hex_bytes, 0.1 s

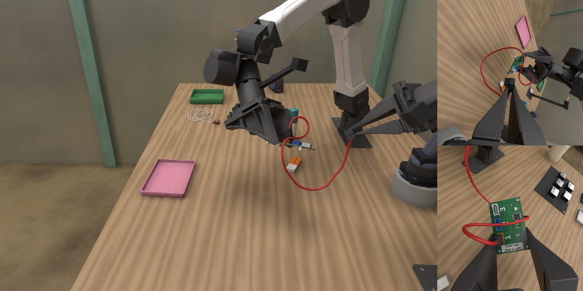R 116 305 569, 17 65 -74, -69 -46 -56, 49. L 217 245 485, -62 63 46, -30 -74 60, 7. Camera 455, -1 48 88, 100 2 0

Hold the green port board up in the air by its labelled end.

88882587880488C7EC7AC7AC83180577E7E58BCFFF
